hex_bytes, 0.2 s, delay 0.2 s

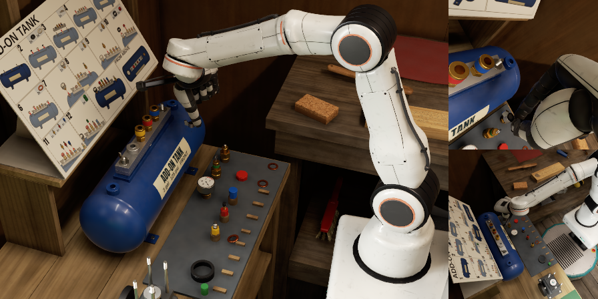R -65 1029 1406, 20 98 1, -11 1 99, 0, tips 21 56 176, 24 76 177, 9 64 90, -14 60 80, -31 59 72. Base. Camera 1263, 0 63 78, 100 -1 0

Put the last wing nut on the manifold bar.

8A59A37247B280D5E9FFF800800800800800800800800800800800800800800800800800800
